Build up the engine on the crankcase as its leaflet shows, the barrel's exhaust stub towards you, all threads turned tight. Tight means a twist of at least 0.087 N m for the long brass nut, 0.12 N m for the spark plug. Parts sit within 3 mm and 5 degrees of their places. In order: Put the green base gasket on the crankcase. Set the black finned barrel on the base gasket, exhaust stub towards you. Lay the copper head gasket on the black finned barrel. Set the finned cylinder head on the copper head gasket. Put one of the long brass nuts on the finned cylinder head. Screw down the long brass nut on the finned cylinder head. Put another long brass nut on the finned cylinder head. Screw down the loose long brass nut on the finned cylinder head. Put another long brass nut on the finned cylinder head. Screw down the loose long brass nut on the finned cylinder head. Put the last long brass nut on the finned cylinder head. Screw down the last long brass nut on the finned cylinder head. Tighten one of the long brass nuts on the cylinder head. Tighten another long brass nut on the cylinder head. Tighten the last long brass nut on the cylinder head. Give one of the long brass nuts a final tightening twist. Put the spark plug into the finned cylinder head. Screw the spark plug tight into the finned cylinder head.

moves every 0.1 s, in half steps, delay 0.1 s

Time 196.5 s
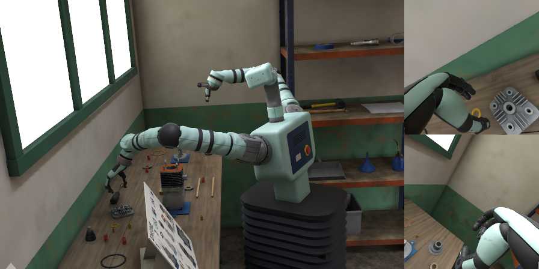C517 R497633863474592528503472596021t514516591i513563592m506536562e582604839 L398692707513598513590483540046t513490605i518431605m504431605e464623658

R506492511503506503500 L474554511499502482500
L486536507499502491500
L495516502
L502502501502500501500
L504496500
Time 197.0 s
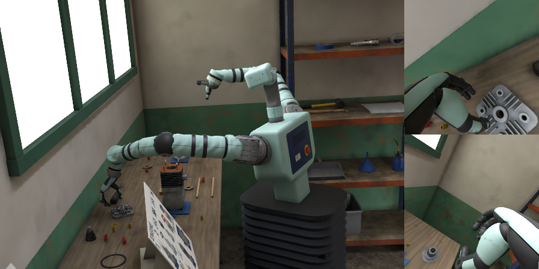C517 R497631867472591531509470595021t514516591i513563592m506536562e583604839 L392705710528595512587469538046t513490605i518431605m504431605e459634671

hold
hold
hold
L502496501
L502494501
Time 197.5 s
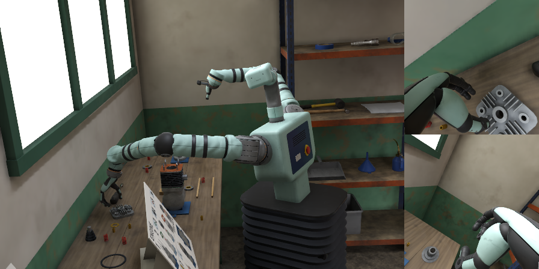C517 R497631867472591531509470595021t514516591i513563592m506536562e583604839 L392705710528595513587469538046t513490605i518431605m504431605e459634670

hold
hold
hold
L498510504
L497522507
